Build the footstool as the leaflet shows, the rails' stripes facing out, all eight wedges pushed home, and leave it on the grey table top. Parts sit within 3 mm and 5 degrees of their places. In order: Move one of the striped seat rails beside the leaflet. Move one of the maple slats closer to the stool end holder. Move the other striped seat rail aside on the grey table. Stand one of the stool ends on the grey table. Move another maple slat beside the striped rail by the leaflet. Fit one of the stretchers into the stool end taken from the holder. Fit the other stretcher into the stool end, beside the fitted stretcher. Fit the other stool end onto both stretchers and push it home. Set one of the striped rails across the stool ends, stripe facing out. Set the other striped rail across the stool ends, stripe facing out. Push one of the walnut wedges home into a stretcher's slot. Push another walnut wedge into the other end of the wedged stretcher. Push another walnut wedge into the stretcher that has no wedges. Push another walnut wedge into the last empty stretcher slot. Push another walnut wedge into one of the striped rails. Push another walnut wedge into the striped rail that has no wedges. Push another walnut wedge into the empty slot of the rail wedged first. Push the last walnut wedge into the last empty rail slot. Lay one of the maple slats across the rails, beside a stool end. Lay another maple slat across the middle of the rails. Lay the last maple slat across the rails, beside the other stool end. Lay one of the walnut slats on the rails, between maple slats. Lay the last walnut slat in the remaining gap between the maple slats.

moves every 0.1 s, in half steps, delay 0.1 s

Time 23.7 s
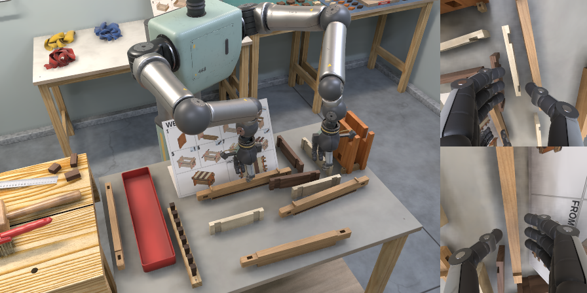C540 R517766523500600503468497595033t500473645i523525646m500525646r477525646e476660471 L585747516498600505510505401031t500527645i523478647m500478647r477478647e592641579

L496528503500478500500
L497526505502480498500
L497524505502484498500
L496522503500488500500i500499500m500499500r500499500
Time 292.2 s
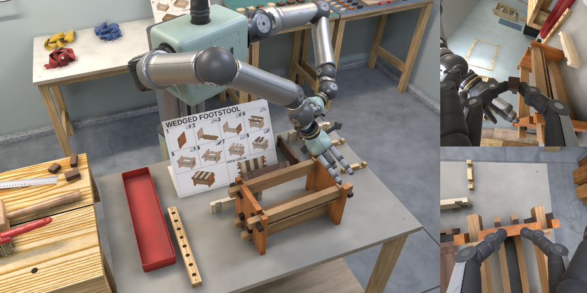C540 R585731499550587501531483406020t500480645i523603629m500518646r477603629e493624474 L570724539442504418486598514010t500515644i523422645m500487646r477418644e597672660

L562598510479490497500
L539598502483492497500e502584459
L509580494489492498500
L484554488495496497500
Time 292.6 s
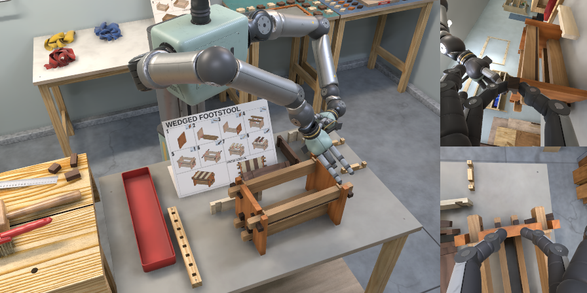C540 R585732499550587501531483406020t500480645i523603629m500518646r477603629e493624474 L582742541447494416488599500010t500515644i523422645m500487646r477418644e597685654

L476530492
L485510496500498498500
hold
hold
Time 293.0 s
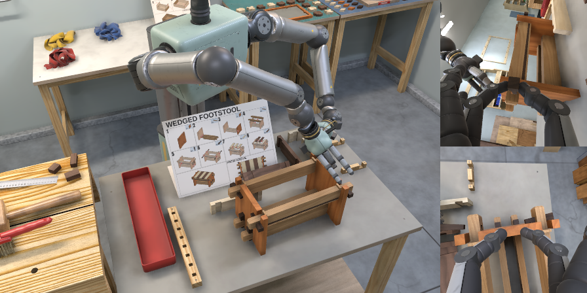C540 R585731499550587501531483406020t500480645i523603629m500518646r477603629e493624474 L579750540448492415489599497010t500515644i523422645m500487646r477418644e596691651

hold
hold
L498498498t500472484m500544468r500501500
R493498497 L495498497
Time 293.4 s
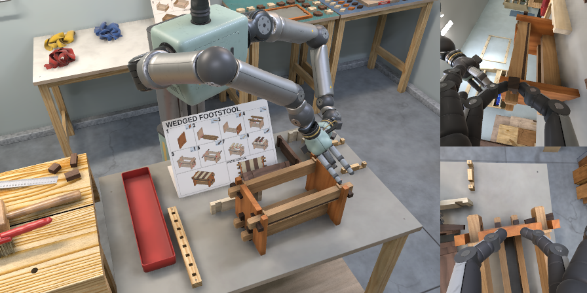C540 R585732499550587501531483406020t500480645i523603629m500518646r477603629e493624474 L579750540449492415489599497010t500515644i523422645m500487646r477418644e596691651

L493498497r500502501
Lr500503501
hold
hold
R501506496500500498500
